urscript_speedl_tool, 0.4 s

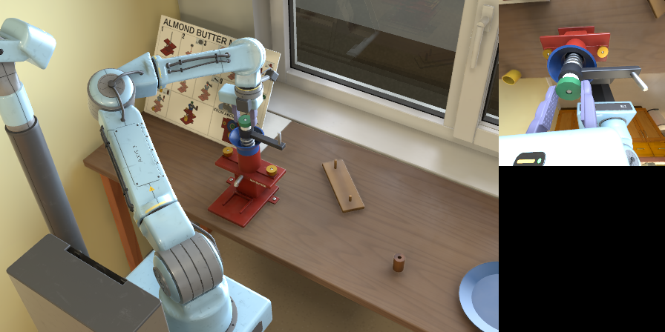R -68 1034 1268, 0 100 0, 90 0 -43, 35. Camera 1295, -5 68 73, 100 7 0

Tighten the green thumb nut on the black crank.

speedl(in_tool([-0.027, -0.011, 0.000, 0.00, 0.00, 1.79]), a=5)
rq_move(164)
